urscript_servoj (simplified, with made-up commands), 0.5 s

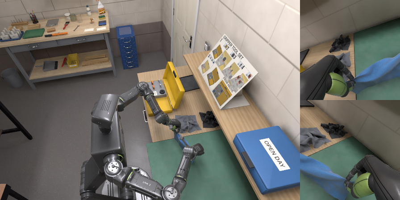R joints 84 37 -94 93 68 -47 48, 562 -74 127, -8 21 -97, 94 34 0, 0, tips 16 39 122, 17 52 123, 7 45 63, -10 43 56, -22 42 51. L joints 83 40 -95 118 41 -80 108, 492 106 129, 9 -21 -97, -94 -33 -1, 0, tips 16 -39 123, 16 -54 124, 7 -44 65, -10 -42 58, -21 -41 52. Torso joints 424. Base. Camera 207 -699 1397, 8 68 -73, 98 -18 -6
right: servoj([1.4736, 0.6472, -1.6439, 1.6222, 1.1903, -0.8171, 0.8448])
right: rq_move(255)
right: set_thumb([0.016, 0.039, 0.122])
right: set_index([0.017, 0.052, 0.123])
right: set_middle([0.007, 0.045, 0.063])
right: set_ring([-0.010, 0.043, 0.056])
right: set_little([-0.022, 0.042, 0.051])
left: servoj([1.4407, 0.6993, -1.6519, 2.0638, 0.7078, -1.4019, 1.8852])
left: rq_move(255)
left: set_thumb([0.016, -0.039, 0.123])
left: set_index([0.016, -0.054, 0.124])
left: set_middle([0.007, -0.044, 0.065])
left: set_ring([-0.010, -0.042, 0.058])
left: set_little([-0.021, -0.041, 0.052])
set_torso([0.424])
set_base([0.000, 0.000, 0.0000])

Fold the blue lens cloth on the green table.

right: servoj([1.4763, 0.6687, -1.6755, 1.6601, 1.1629, -0.7957, 0.8815])
right: rq_move(254)
right: set_thumb([0.016, 0.046, 0.120])
right: set_index([0.018, 0.046, 0.121])
right: set_ring([-0.011, 0.042, 0.056])
right: set_little([-0.021, 0.042, 0.051])
left: servoj([1.4216, 0.6922, -1.6605, 2.0874, 0.6805, -1.4191, 1.9148])
left: set_thumb([0.016, -0.043, 0.122])
left: set_index([0.017, -0.051, 0.123])
left: set_middle([0.007, -0.045, 0.065])
